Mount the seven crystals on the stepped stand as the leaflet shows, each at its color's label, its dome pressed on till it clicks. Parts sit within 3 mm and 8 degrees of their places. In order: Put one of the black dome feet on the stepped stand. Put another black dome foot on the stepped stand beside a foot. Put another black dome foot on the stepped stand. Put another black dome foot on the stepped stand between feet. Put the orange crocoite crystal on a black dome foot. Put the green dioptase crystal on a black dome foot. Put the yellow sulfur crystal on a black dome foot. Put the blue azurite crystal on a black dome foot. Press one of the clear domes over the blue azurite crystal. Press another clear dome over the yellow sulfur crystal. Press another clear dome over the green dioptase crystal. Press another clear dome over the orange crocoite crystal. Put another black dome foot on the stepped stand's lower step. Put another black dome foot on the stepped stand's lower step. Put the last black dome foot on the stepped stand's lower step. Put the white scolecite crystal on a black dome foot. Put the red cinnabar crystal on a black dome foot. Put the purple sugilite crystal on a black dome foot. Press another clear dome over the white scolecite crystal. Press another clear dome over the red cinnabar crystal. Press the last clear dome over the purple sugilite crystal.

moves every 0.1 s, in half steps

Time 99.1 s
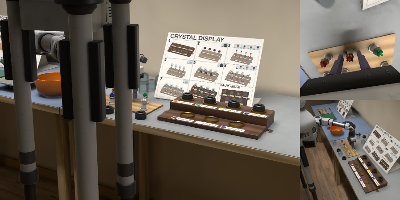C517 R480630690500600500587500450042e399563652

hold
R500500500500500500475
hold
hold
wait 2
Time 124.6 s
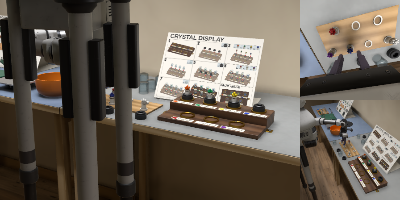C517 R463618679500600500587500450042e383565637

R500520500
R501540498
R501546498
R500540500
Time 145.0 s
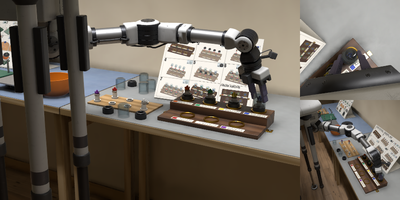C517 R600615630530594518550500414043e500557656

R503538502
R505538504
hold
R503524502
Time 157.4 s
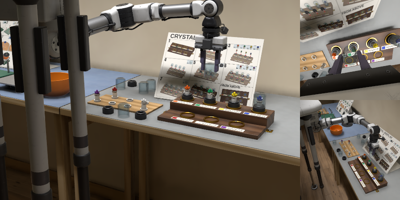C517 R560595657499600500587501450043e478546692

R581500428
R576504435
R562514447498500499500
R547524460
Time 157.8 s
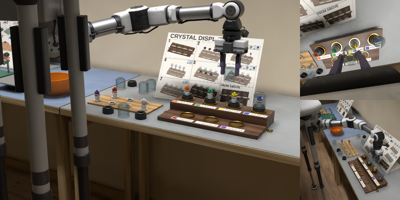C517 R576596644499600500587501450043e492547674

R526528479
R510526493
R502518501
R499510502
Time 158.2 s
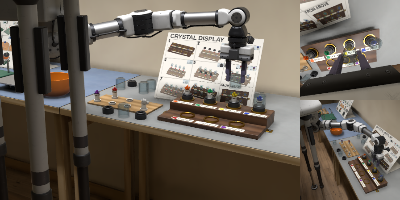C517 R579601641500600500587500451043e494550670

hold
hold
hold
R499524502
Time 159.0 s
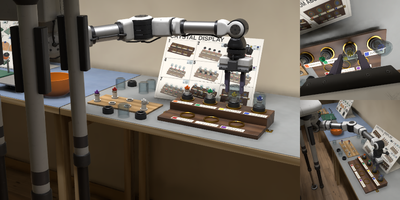C517 R579612641500600500587500450043e494555672

R500526500
R500524500
R500524500
R500528500
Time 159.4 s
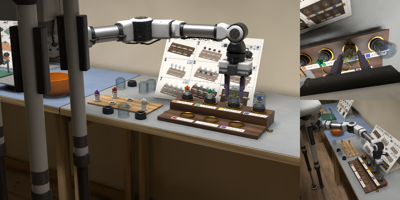C517 R579615641501600500587500450043e494557672

R500536500
R500536500
R500534500
R500522500
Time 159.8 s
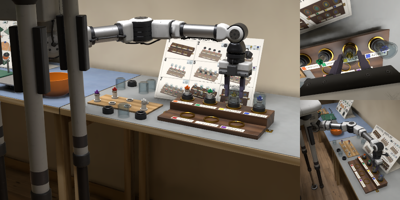C517 R579615641500600501587500450043e494557671

R500510500
R500502500
R500494500
R500492500
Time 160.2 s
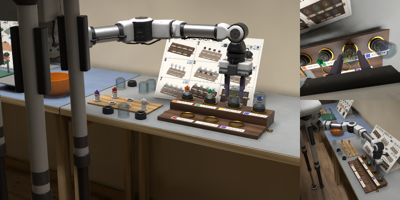C517 R579615641500600500587500450043e494557672

hold
R500496500
hold
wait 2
R500506500
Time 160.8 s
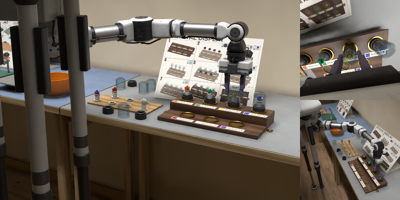C517 R579614641500600500587500450043e494556672

R500512500
R500510500
hold
hold
R500506500500500500521
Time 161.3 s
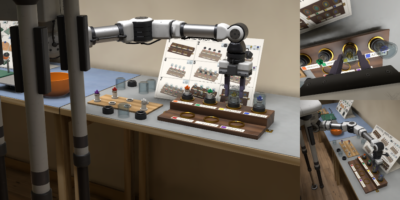C517 R579615641500600500587500450043e494557672

hold
hold
hold
R500504500
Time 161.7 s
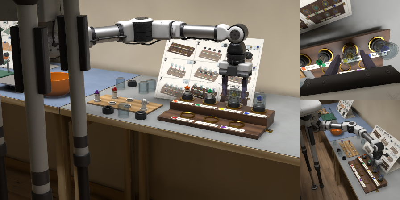C517 R579616641500600500587500450064e494557672

hold
R500488500
R500472500
R499446502
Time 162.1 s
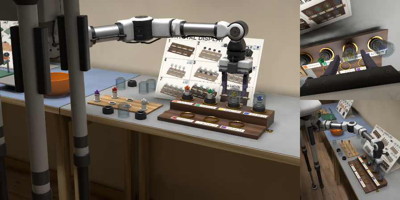C517 R579612641500600500587500450064e494556672

R496424505501504498500
R489408514501506498500
R484402525501508498500
R474406541501510498500
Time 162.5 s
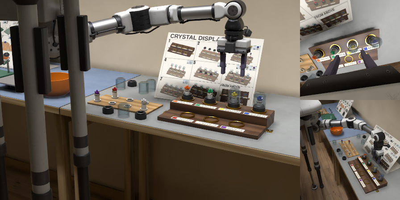C517 R577595644501600501585499447064e492547674

R466416555502510497500
R458430569502510497500
R451446578501508498500
R445462586503508500500
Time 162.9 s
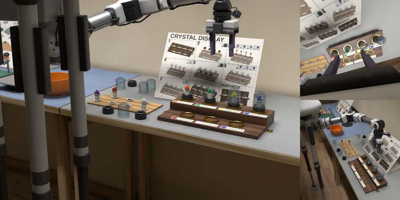C517 R567579660504600502581498441064e483539684

R444476591503510500500
R442484591501510498500
R440488590502510497500
R438488589502510497500
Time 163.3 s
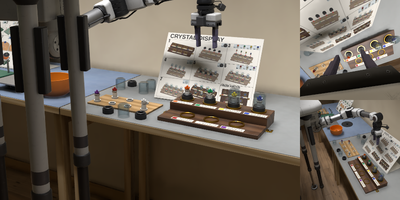C517 R555575679506600503576497435064e468537698

R437486588503508500500
R434488588503508500500e430506547
R434488585503510500500
R432488584501510498500
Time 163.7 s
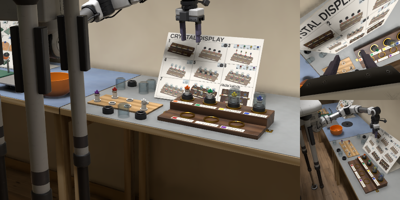C517 R541572697507600504571498430064e453538709

R429488582501508498500
R427488580504508498500
R426488579504510498500
R424494578503510500500
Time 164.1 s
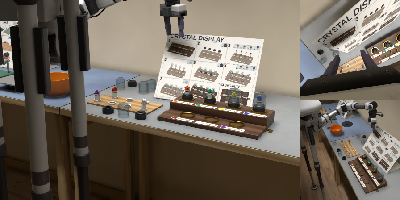C517 R525570714510599505566498425064e436538715

R422502577503508500500
R426518572503508500500
R432542567504510498500
R441566558501510498500
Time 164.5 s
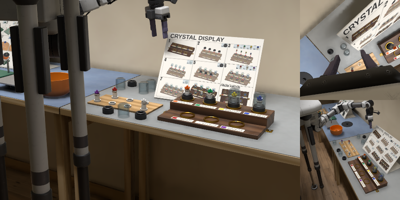C517 R510576729512599507561498421064e420542719

R452584547501508498500
R465594536504508498500
R475602526504510498500
R483604520503510500500
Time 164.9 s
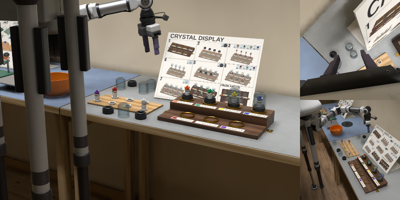C517 R503596736513599507555499417064e409553721

R490602513503508500500
R494592508504508498500e483554502
R498578503502506497500
R499560502501504498500
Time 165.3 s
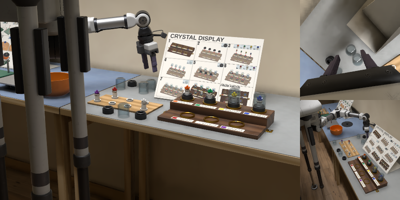C517 R502614737515599508551499414064e405564721

R499540502
R500526500
R500514500
R500506500
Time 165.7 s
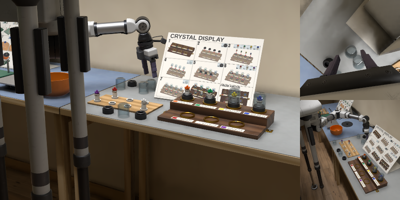C517 R502619737515599509551500414064e404567721

R500502500
hold
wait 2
R501520498
R502542497
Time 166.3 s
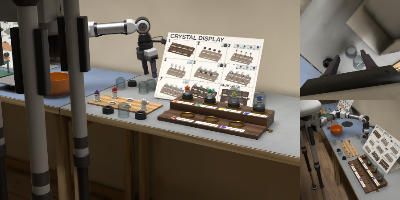C517 R502621737515598509551500414064e404568721

R502550497
R501544498
R500530500
R500520500
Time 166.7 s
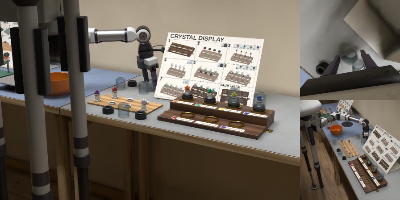C517 R503630737515599508551500414064e404572721

hold
hold
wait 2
R500500500500500500472
hold
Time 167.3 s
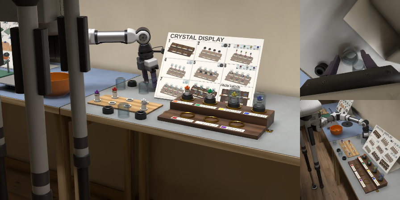C517 R503631737515598509551500414064e404573721

hold
hold
hold
hold
R500498500
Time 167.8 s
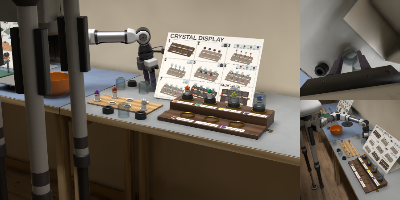C517 R503631737515598509551500414043e404573721

R500482500
R500460500500500500490
R500432500500498500500e503470502
R501412496500496500500e503462502
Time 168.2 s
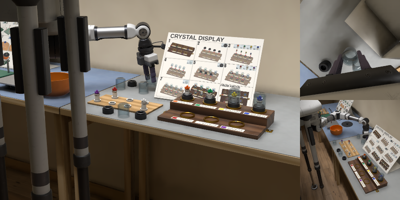C517 R503623737515598509551500414043e404569721

R502398491500494500500e503450502
R501392486500492500500
R501388476500492500500
R503392462500492500500
